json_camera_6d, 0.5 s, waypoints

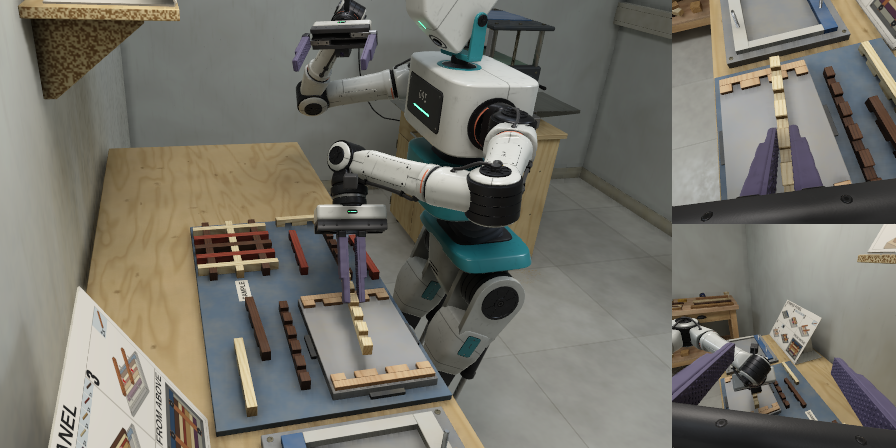R -12 -326 1219, -18 64 -75, -98 -3 20, 128. L 32 131 1090, 4 98 -18, -99 1 -16, 15. Base. Camera 706, 6 -89 -46
{"right": {"position": [-0.012, -0.326, 1.219], "rotation": [-0.106, -0.769, -0.630, -0.979, -0.031, 0.203], "gripper": 0.128}, "left": {"position": [0.032, 0.131, 1.090], "rotation": [0.160, -0.180, -0.971, -0.986, 0.008, -0.165], "gripper": 0.015}, "base": [0.000, 0.000, 0.000]}

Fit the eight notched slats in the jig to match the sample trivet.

{"right": {"position": [-0.012, -0.326, 1.219], "rotation": [-0.106, -0.769, -0.630, -0.979, -0.031, 0.203], "gripper": 0.128}, "left": {"position": [0.044, 0.159, 1.098], "rotation": [0.240, -0.179, -0.954, -0.965, 0.062, -0.255], "gripper": 0.000}, "base": [0.000, 0.000, 0.000]}
